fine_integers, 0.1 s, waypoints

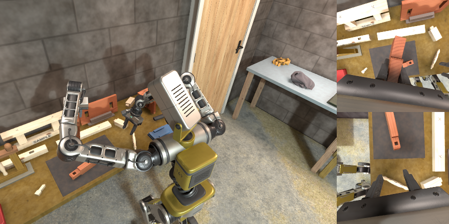R 392 135 157, 3 38 -92, 94 30 15, 55. L 463 387 322, 28 6 -96, -26 -96 -13, 22. Base. Camera -481 499 1084, 62 -46 -63, -54 -84 8
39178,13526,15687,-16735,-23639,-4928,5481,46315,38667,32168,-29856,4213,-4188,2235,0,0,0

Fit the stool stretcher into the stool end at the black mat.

39159,13529,15723,-16706,-23707,-4985,5481,46338,38586,32233,-29877,4155,-4150,4,3564,217,1178
